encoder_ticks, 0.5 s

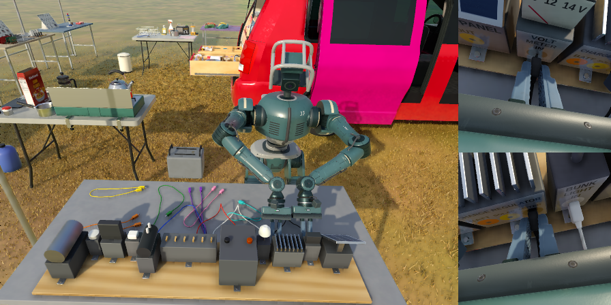R joints 99 18 -123 82 -122 50 86, 637 -100 52, 64 -2 -77, -3 -100 0, 12. L joints 92 11 -111 77 -127 59 83, 629 22 52, 65 0 -76, -1 -100 -1, 12. Torso joints 310. Base. Camera 1383 -291 894, -85 0 -52, -1 100 2
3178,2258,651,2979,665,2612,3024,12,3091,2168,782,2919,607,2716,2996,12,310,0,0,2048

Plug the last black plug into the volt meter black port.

3165,2247,653,2937,651,2590,3017,0,3066,2163,760,2914,461,2693,3095,0,310,1,0,2048
